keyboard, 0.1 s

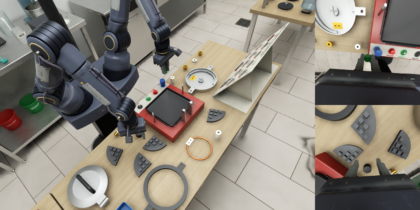R -190 784 440, 0 100 0, -99 0 -17, 54. L -43 715 799, 0 100 0, -64 1 -77, 18. Base. Camera 1692, -9 78 62, 99 12 0

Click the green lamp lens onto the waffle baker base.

L> a18 f3 s22 x18
